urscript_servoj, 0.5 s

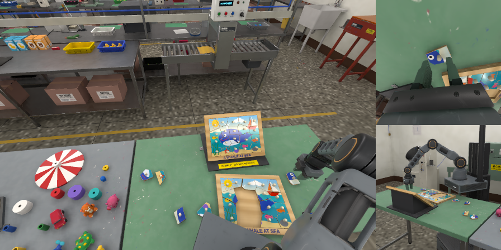R joints 21 49 91 0 40 52, 530 -180 65, 0 0 -100, -96 -29 0, 34. Torso joints 548. Base. Camera 13 197 776, 63 26 -74, 38 -92 0
servoj([0.3664, 0.8635, 1.5835, -0.0005, 0.6990, 0.9157])
rq_move(163)
set_torso([0.548])
set_base([0.000, 0.000, 0.0000])

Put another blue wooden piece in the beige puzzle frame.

servoj([0.3692, 0.9224, 1.5662, -0.0008, 0.6567, 0.9102])
set_base([0.000, 0.000, -0.0003])
